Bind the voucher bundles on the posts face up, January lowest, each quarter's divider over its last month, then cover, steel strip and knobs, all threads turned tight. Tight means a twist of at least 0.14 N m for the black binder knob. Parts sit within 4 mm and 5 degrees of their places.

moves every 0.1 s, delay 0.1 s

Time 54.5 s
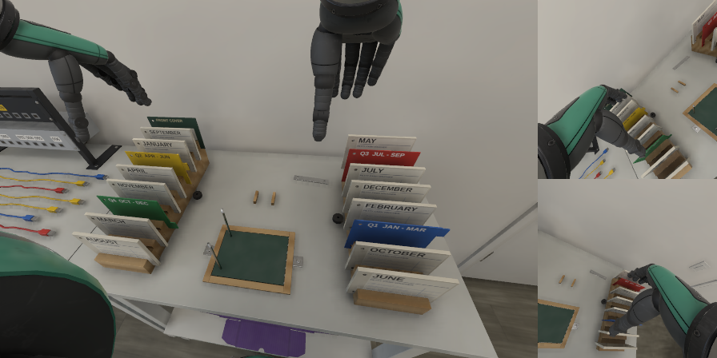C545 R520540318500600501539499592096t515488623i521606624m504606625r487607622l472604602e587505258 L438543330501600500461501408096t515512623i521394624m504394625r487393622l472396602e380551265 E523537

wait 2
Li501500500r500511501l500502501
Li502500500m501500500r500542494l502524507
Li502500500m502500500r502563467l506554496
Lr503549448l507560468
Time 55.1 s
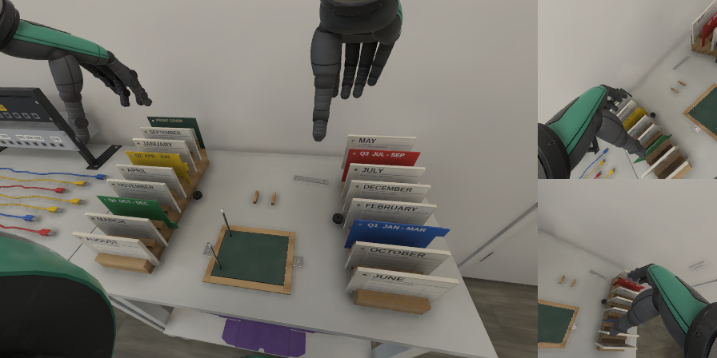C545 R520540318500600501539499592096t515488623i521606624m504606625r487607622l472604602e587505258 L438543330501600501461501408096t515512623i523395624m505394625r487426619l473413608e380551265 E523537

Ll504536455
Ll501509466
Ll500499488
Lr500499495l501500495
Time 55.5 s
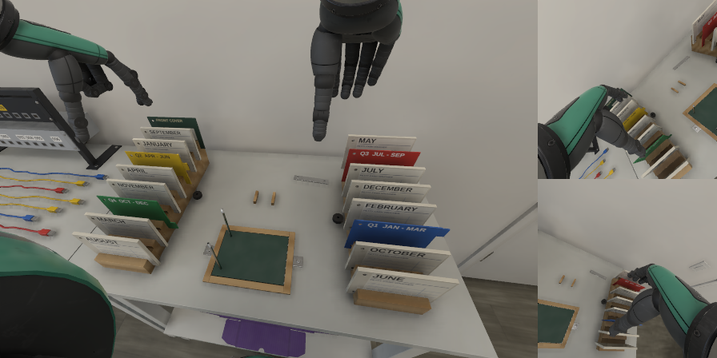C545 R520540318500600501539499592096t515488623i521606624m504606625r487607622l472604602e587505258 L438543330501600501461501408096t515512623i523394624m506394625r490461571l478462564e380551265 E523537

Ll501499497 B500499506
Ll500499497 B498496520
B497492538
B496488553
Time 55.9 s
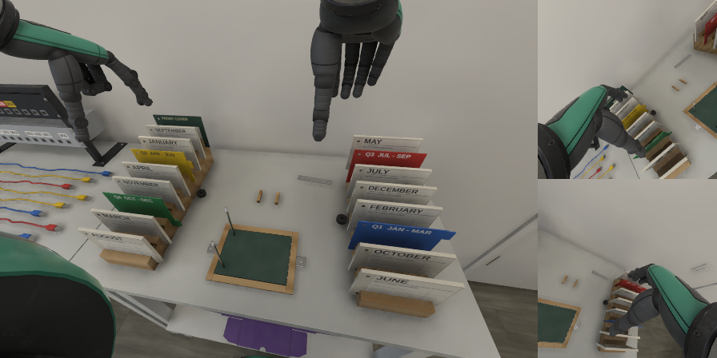C545 R520540318500600500539500592096t515488623i521606624m504606625r487607622l472604602e587505257 L438544330501600500461500408096t515512623i523394624m506394625r490460566l479461560e381551267 E523537

B496487560
L501499499 B496487558
B496490548
R500500501 B497493531
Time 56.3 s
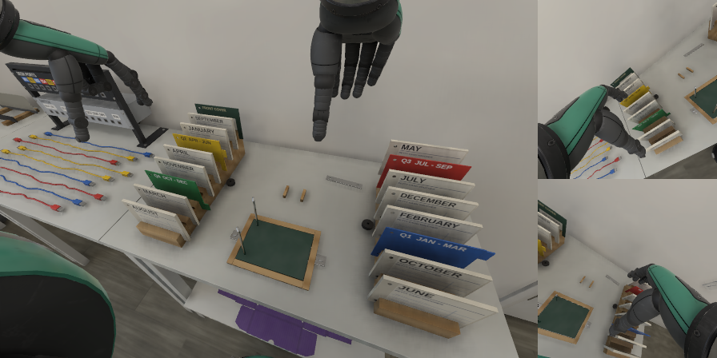C545 R520540318500600501539499592096t515488623i521606624m504606625r487607622l472604602e587505257 L438543330501600501461501408096t515512623i523394624m506394625r490460566l478461560e381551268 E523537

B499498513
hold
hold
hold
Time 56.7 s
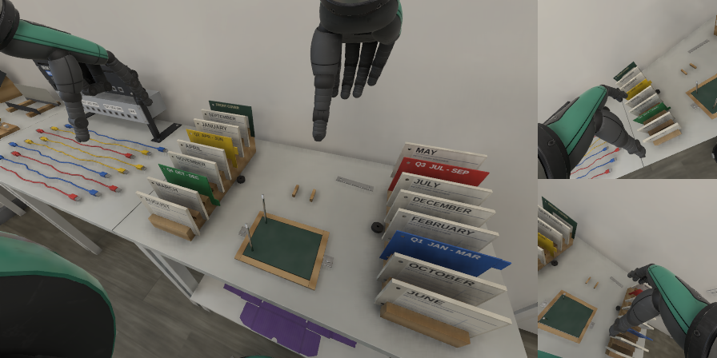C545 R520540318500600501539499592096t515488623i521606624m504606625r487607622l472604602e587505258 L438543330501600501461501408096t515512623i523394624m506394625r490460566l478461560e380551265 E523537

hold
hold
hold
hold
